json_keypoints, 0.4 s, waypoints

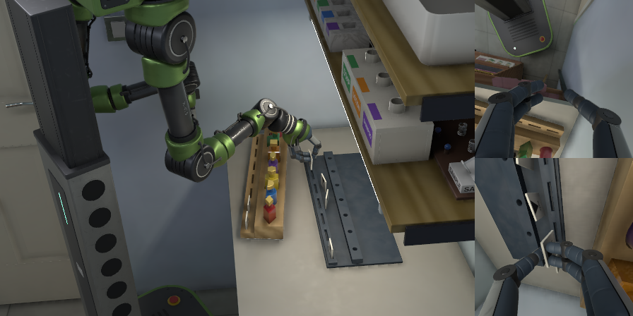R 573 -125 888, 34 -5 -94, -79 52 -31, 0, tips 0 -18 146, 12 -2 139, -12 -2 139. L 329 192 939, 0 0 -100, 37 93 0, 31, tips 0 25 146, 12 -23 147, -12 -24 147. Base. Camera -471 -1441 2108, 42 70 -59, 84 -54 -5
{"right": {"points": [532.1, -119.5, 1000.8, 580.5, -130.7, 891.1, 564.7, -120.3, 884.8], "thumb": [0.0, -18.1, 146.4], "index": [11.5, -2.4, 138.5], "middle": [-11.5, -2.0, 139.2]}, "left": {"points": [329.3, 192.4, 1059.3, 338.5, 215.9, 939.3, 319.7, 168.1, 939.4], "thumb": [0.0, 24.8, 145.6], "index": [11.5, -23.4, 146.8], "middle": [-11.5, -23.9, 146.7]}, "base": [0.0, 0.0, 0.000]}

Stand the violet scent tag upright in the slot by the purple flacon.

{"right": {"points": [474.7, -90.8, 1070.0, 523.4, -100.3, 960.3, 507.5, -89.9, 954.2], "thumb": [0.0, -9.1, 142.4], "index": [11.5, -9.0, 134.1], "middle": [-11.5, -8.8, 133.9]}, "left": {"points": [328.4, 191.9, 1059.7, 337.6, 215.2, 939.7, 318.9, 167.9, 939.8], "thumb": [0.0, 24.7, 145.7], "index": [11.5, -23.0, 146.9], "middle": [-11.5, -23.1, 146.9]}, "base": [-0.2, -0.1, 0.001]}
